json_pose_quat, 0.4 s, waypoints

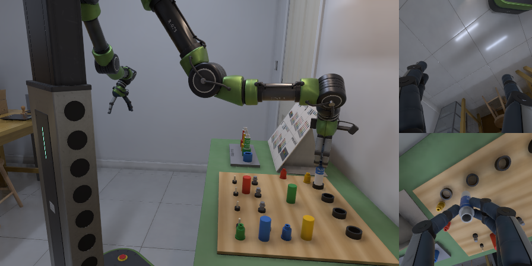R 413 -677 126, 0 0 -100, -95 -30 0, 16, tips 0 -17 145, 12 15 147, -12 17 146. L 442 592 99, 0 0 -100, -100 0 0, 126, tips 0 75 145, 12 -74 147, -12 -74 147. Base. Camera -451 -983 433, 69 68 -26, 70 -71 2
{"right": {"position": [0.413, -0.677, 0.126], "rotation": [0.002, 0.806, -0.591, 0.000], "gripper": 0.016, "thumb": [0.000, -0.017, 0.145], "index": [0.012, 0.015, 0.147], "middle": [-0.012, 0.017, 0.146]}, "left": {"position": [0.442, 0.592, 0.099], "rotation": [0.001, 0.707, -0.707, -0.001], "gripper": 0.126, "thumb": [0.000, 0.075, 0.145], "index": [0.012, -0.074, 0.147], "middle": [-0.012, -0.074, 0.147]}, "base": [0.000, 0.000, 0.000]}

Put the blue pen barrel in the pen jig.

{"right": {"position": [0.453, -0.512, 0.148], "rotation": [0.001, 0.806, -0.591, -0.002], "gripper": 0.001, "thumb": [0.000, -0.008, 0.142], "index": [0.012, 0.006, 0.144], "middle": [-0.012, 0.010, 0.144]}, "left": {"rotation": [0.001, 0.707, -0.707, 0.000]}}
